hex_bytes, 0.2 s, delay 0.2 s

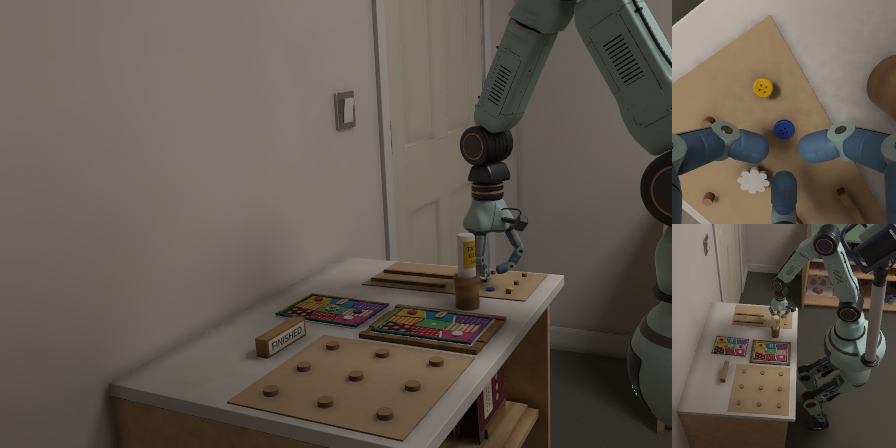R 268 417 1332, 0 100 0, -100 0 2, 23, tips 0 -20 132, 17 10 132, -17 10 133. Base. Camera 1253, -2 22 98, 100 7 0

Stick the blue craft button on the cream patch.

7FF801844802802771D62800800800800800800800800800800800800
